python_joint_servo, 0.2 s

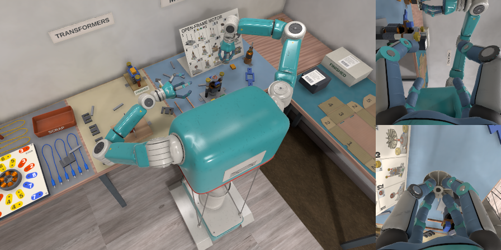R joints 95 71 -84 100 -76 84 73, 482 -301 145, 0 0 -100, -90 43 0, 19, tips 0 -15 128, 17 0 127, 0 18 122, -17 0 127. L joints 40 46 -40 126 -77 25 8, 371 4 204, 8 -100 -1, 70 5 71, 76, tips 0 44 123, 45 0 123, 0 -45 123, -45 0 123. Torso joints 367. Base. Camera -368 390 1128, 47 -26 -84, -46 -89 1
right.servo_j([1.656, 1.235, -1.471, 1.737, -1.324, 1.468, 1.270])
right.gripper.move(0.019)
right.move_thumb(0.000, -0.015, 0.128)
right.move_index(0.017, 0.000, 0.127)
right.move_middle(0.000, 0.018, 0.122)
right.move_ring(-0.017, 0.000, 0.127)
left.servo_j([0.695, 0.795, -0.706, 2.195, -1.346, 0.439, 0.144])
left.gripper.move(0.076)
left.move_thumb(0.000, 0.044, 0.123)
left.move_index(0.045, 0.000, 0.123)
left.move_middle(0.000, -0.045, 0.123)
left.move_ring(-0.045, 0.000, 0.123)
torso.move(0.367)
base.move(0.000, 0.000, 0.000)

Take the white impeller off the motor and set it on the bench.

right.servo_j([1.551, 1.201, -1.500, 1.741, -1.410, 1.365, 1.220])
right.gripper.move(0.004)
right.move_thumb(0.000, 0.017, 0.107)
right.move_index(-0.021, 0.000, 0.101)
right.move_middle(0.000, -0.004, 0.108)
right.move_ring(0.022, 0.000, 0.100)
left.servo_j([0.694, 0.794, -0.706, 2.194, -1.344, 0.440, 0.142])
left.move_thumb(0.000, 0.045, 0.123)
base.move(0.000, 0.000, 0.001)
